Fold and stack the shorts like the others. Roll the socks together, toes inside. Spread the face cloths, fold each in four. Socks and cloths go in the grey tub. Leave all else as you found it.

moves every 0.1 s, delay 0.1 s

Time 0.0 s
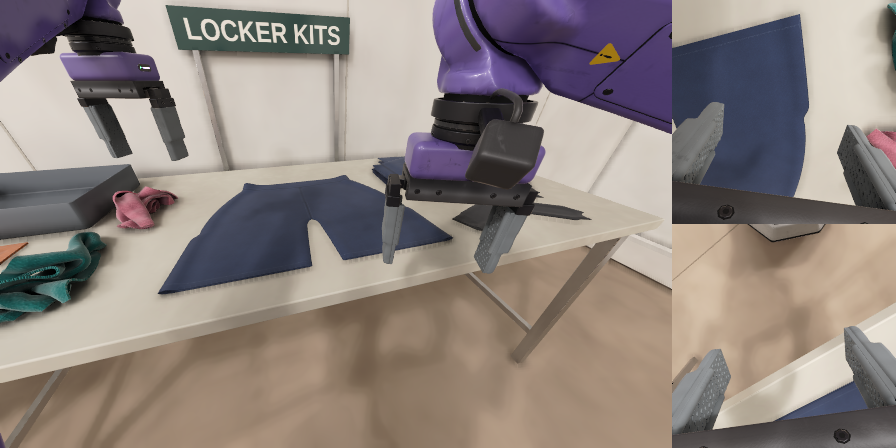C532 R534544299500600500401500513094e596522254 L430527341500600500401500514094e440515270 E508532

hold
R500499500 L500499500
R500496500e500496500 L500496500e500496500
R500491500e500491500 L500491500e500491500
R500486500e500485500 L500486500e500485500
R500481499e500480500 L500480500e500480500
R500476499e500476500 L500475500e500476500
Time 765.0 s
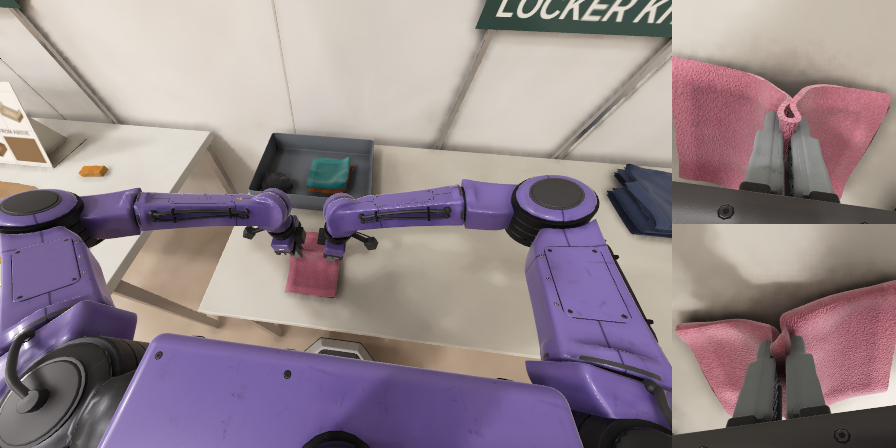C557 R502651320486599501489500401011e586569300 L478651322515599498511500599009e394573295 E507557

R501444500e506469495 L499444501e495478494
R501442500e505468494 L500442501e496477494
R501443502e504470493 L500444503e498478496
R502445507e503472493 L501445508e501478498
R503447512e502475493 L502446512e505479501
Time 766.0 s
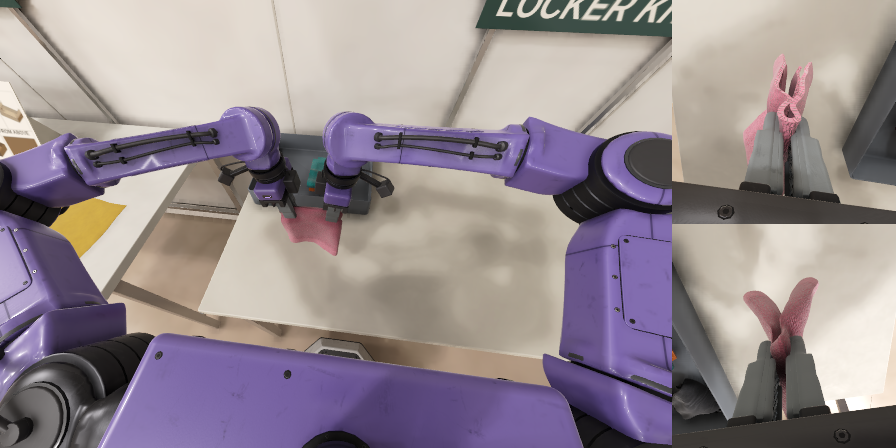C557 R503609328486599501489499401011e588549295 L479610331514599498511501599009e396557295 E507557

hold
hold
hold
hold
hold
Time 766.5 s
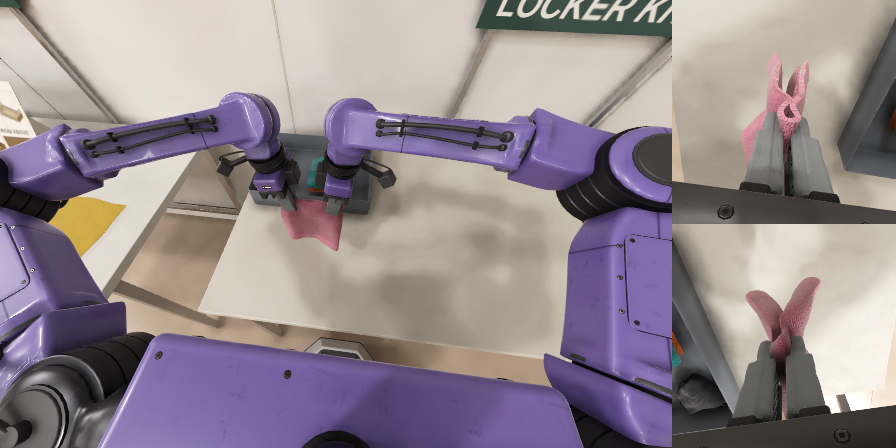C557 R503608329486599501489499401011e588548295 L479609331514599498511500599009e396556295 E507557

hold
hold
hold
hold
hold
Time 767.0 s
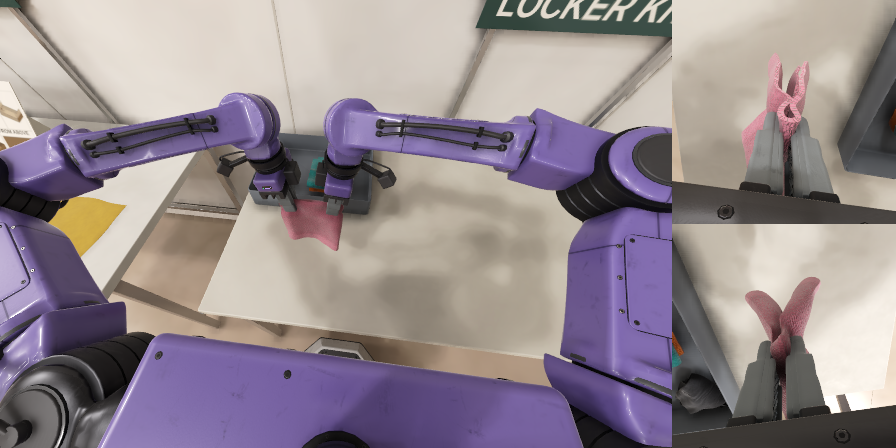C557 R503608329486599501489499401011e588548295 L479609331514599498511500599009e396556295 E507557

hold
hold
hold
hold
hold
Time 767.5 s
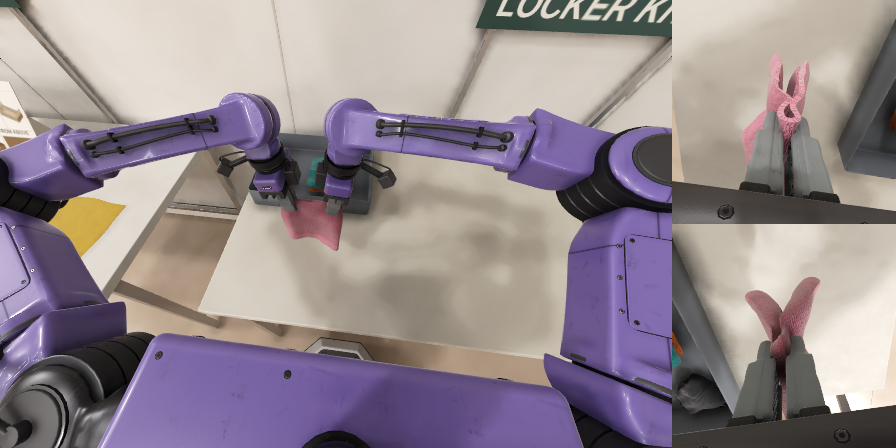C557 R503609329486599501489499401011e588548295 L479609331514599498511500599009e396556295 E507557

hold
hold
B503500500
B514500500
L500500501 B530500501
B545500502
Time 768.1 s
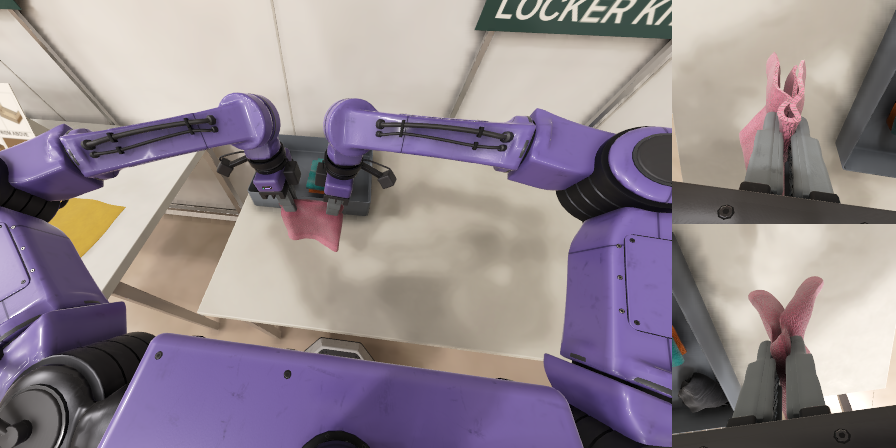C556 R504608329486599502489500401011e588548298 L479608332514599499511500599009e396556297 E507557

B555500503
B558500503
B555500503
B546500502
B533500501
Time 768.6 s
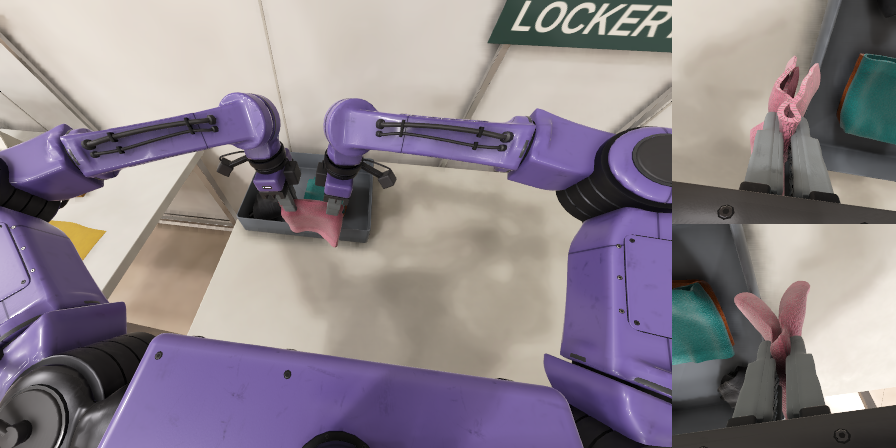C557 R503609328486599500489499401011e588548294 L479609331514599498511501599009e396556294 E507557

B516500501
hold
hold
hold
hold
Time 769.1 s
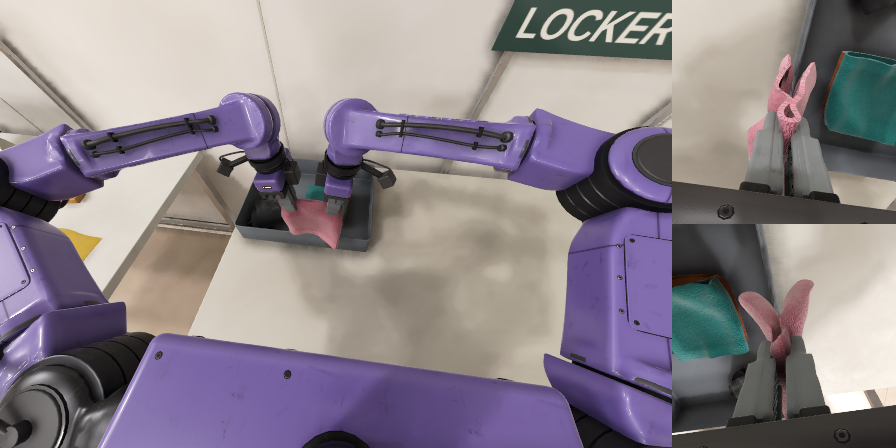C557 R503608329486599501489500401011e588548296 L479608331514599498511500599009e396556296 E507557

hold
hold
hold
hold
hold
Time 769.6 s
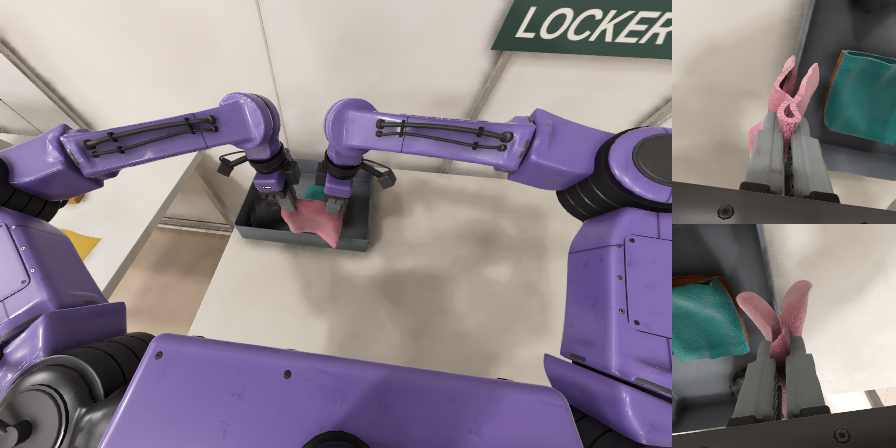C557 R503608329486599501489499401011e588548295 L479609331514599498511500599009e396556295 E507557

hold
hold
hold
hold
hold
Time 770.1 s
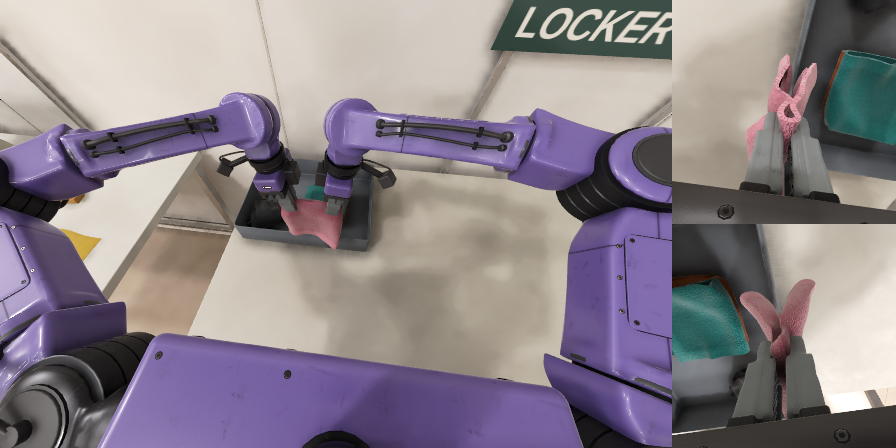C557 R503609329486599501489499401011e588548295 L479609331514599498511500599009e396556295 E507557

hold
hold
hold
R501498509504500499500 L501498509504500500500
R502497519509500499500 L502497520509500499500
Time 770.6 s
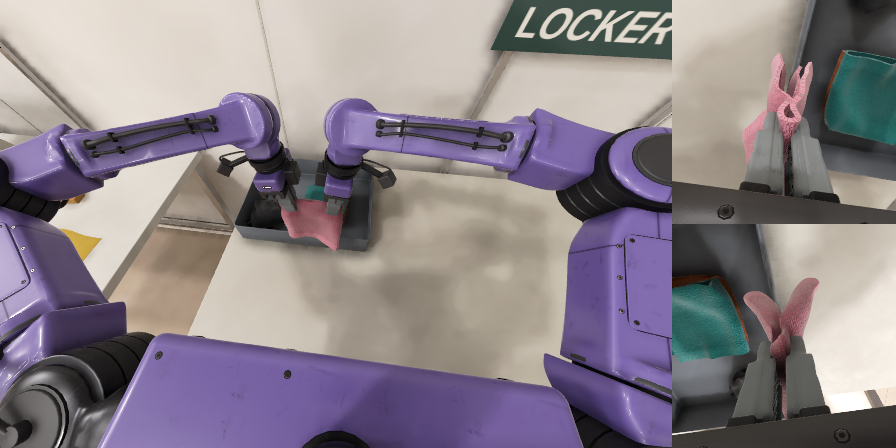C557 R504608330486599502489501401011e588548295 L480608332514599500511499599009e396556295 E507557

R504496531512500499500 L503496532513500499500
R505496539514501499500e497501501 L504496540514501498500
R506496546514501498500e495504503 L505496546514501498500
R506496550515501498500e493506504 L505496550514501499500
R506497552515500498500e493506504 L505496552515500499500
